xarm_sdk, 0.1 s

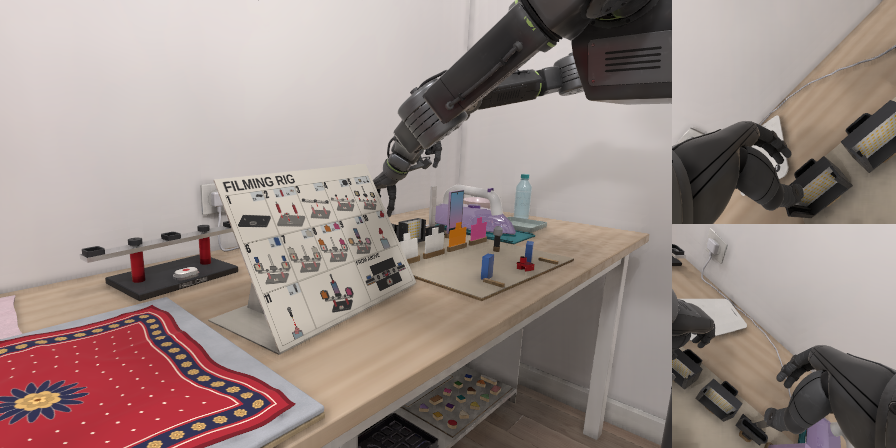R 592 -171 249, 0 0 -100, 100 -3 0, 34, tips 13 16 104, 20 62 105, 5 62 105, -8 33 55, -18 33 50. L 622 -17 128, 0 0 -100, -100 5 0, 34, tips 12 -16 104, 20 -62 105, 5 -62 105, -9 -34 55, -18 -33 50. Base. Camera -152 878 356, 71 -67 -22, -68 -73 1
right.set_servo_cartesian([591.9, -171.4, 249.4, -179.9, 0.0, 88.2])
right.set_gripper_position(355)
right.move_thumb(12.6, 16.1, 104.2)
right.move_index(19.6, 62.4, 105.4)
right.move_middle(5.1, 62.3, 105.0)
right.move_ring(-8.4, 33.5, 55.2)
right.move_little(-18.1, 32.6, 50.5)
left.set_servo_cartesian([622.5, -17.1, 127.6, 179.8, 0.1, -93.0])
left.set_gripper_position(358)
left.move_thumb(12.3, -15.8, 104.2)
left.move_index(19.6, -62.3, 105.3)
left.move_middle(5.1, -62.4, 104.6)
left.move_ring(-8.7, -33.8, 55.3)
left.move_little(-17.7, -32.9, 50.0)
base.move(0.0, 0.0, 0.0)

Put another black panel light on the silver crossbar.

right.set_servo_cartesian([592.1, -171.7, 249.3, -179.9, 0.1, 88.2])
right.set_gripper_position(356)
right.move_thumb(12.8, 16.1, 104.2)
right.move_index(19.5, 62.3, 105.5)
right.move_middle(5.1, 62.8, 105.0)
right.move_ring(-8.3, 33.8, 55.6)
right.move_little(-17.9, 32.5, 50.5)
left.set_servo_cartesian([621.2, -18.3, 88.6, 180.1, -0.2, -93.4])
left.set_gripper_position(346)
left.move_thumb(12.2, -16.8, 104.2)
left.move_index(19.6, -60.8, 105.3)
left.move_middle(5.1, -61.5, 104.6)
left.move_ring(-8.8, -33.7, 55.3)
left.move_little(-17.4, -33.0, 50.1)
